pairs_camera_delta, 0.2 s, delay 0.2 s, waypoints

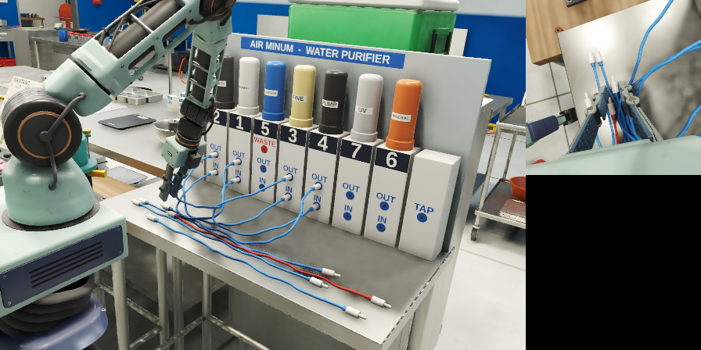R -258 46 1245, -37 74 57, 63 -26 74, 23. Base. Camera 563, 5 -93 -36

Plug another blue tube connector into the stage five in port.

position x=-15 y=+6 z=+16 rotation rx=-0.3 ry=+0.3 rz=+0.2 | base forward=+0 left=+0 turn_left=+0.0
